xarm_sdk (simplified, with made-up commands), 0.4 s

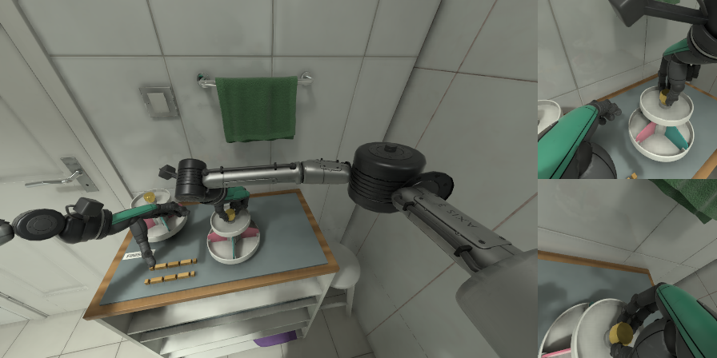R 487 25 162, 1 1 -100, 80 -60 0, 20, tips 17 26 124, 24 62 125, 5 59 124, -11 43 56, -22 42 51. L 430 171 164, -17 -54 -82, -95 31 0, 96, tips 15 28 114, 21 -120 114, 4 -122 116, -13 -122 112, -28 -118 91. Base. Camera 113 -17 554, 79 -15 -60, -17 -98 1
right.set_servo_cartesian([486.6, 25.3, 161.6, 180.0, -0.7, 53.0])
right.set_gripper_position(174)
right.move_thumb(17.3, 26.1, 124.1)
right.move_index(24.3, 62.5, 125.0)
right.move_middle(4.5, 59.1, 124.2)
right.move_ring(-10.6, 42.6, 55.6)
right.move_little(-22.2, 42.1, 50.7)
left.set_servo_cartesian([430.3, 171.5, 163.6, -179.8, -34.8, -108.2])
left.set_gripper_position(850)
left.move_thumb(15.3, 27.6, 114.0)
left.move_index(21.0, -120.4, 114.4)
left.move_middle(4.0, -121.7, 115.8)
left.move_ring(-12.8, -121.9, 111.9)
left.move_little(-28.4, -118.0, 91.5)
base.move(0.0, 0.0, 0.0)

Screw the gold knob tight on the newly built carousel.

right.set_servo_cartesian([485.0, 26.0, 156.0, 180.2, -0.4, 26.1])
right.set_gripper_position(46)
right.move_thumb(23.4, 64.1, 107.8)
right.move_index(20.9, 43.0, 117.2)
right.move_middle(5.2, 44.5, 116.4)
right.move_ring(-10.8, 42.8, 55.3)
right.move_little(-21.7, 42.1, 50.6)
left.set_servo_cartesian([431.2, 172.5, 163.0, -179.8, -34.9, -108.2])
left.move_thumb(15.2, 27.8, 113.8)
left.move_middle(4.1, -121.7, 115.7)
left.move_ring(-12.7, -122.1, 111.8)
left.move_little(-28.2, -118.2, 91.4)
base.move(0.0, 0.1, 0.0)
